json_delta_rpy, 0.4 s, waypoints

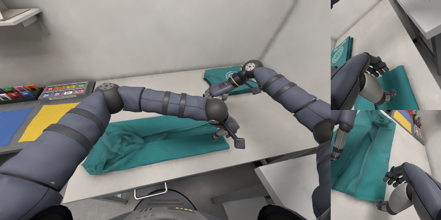R 552 -249 918, 0 0 -100, -2 100 0, 45, tips 15 17 124, 21 77 125, 4 77 125, -13 78 122, -28 80 110. L 370 -239 917, -1 3 -100, -35 94 3, 47, tips 15 -16 124, 21 -78 125, 4 -78 125, -12 -78 122, -27 -81 109. Base. Head 0 50. Camera 127 -1 1384, 64 0 -77, 0 -100 0

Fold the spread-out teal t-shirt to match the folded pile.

{"right": {"position": {"x": 9.7, "y": 1.3, "z": -50.6}, "rotation": {"roll": 0.6, "pitch": 0.0, "yaw": 8.0}, "thumb": {"thumb_x": 0.2, "thumb_y": 0.6, "thumb_z": 0.0}, "index": {"index_x": 0.0, "index_y": -0.7, "index_z": 0.0}, "middle": {"middle_x": 0.0, "middle_y": -0.4, "middle_z": 0.0}, "ring": {"ring_x": 0.0, "ring_y": -0.2, "ring_z": 0.0}, "little": {"little_x": 0.0, "little_y": 0.2, "little_z": 0.0}}, "left": {"position": {"x": 8.4, "y": -41.4, "z": -47.2}, "rotation": {"roll": -0.8, "pitch": -0.3, "yaw": -8.3}, "thumb": {"thumb_x": 0.1, "thumb_y": 0.1, "thumb_z": 0.0}, "index": {"index_x": 0.0, "index_y": 0.1, "index_z": -0.2}, "middle": {"middle_x": 0.0, "middle_y": 0.2, "middle_z": 0.0}, "ring": {"ring_x": 0.0, "ring_y": 0.2, "ring_z": 0.0}, "little": {"little_x": -0.1, "little_y": -0.1, "little_z": 0.0}}}
